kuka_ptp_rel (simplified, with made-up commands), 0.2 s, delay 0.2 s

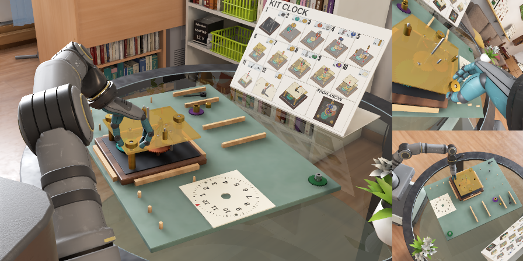R joints -47 43 -22 63 -22 83 101, 531 192 98, 0 0 -100, 38 -93 0, 33, tips 12 17 104, 20 62 105, 5 63 105. Torso joints 229. Base. Camera -297 -236 649, 83 28 -49, 34 -94 3

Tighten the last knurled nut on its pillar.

PTP_REL {A1 6.26, A2 -7.52, A3 4.51, A4 10.16, A5 1.23, A6 -16.97, A7 -21.77}
GRIP(32.8)
